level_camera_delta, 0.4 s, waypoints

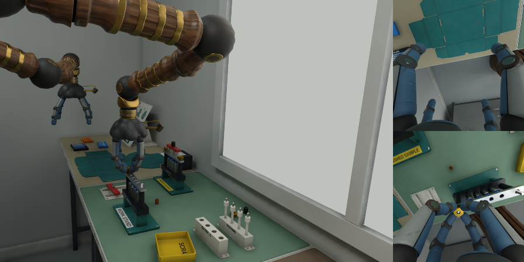R -228 360 1054, 0 100 0, -59 0 -81, 20, tips 0 -18 178, 19 0 179, 0 21 178, -21 0 179. L -610 280 1529, 0 100 0, 88 0 -48, 195, tips 0 110 179, 110 0 179, 0 -110 179, -110 0 179. Camera 520, 1 20 98, 100 -4 0

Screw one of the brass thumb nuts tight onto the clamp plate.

R500500500501589500486t500511494i483500491m499484492r518499490 L500500500
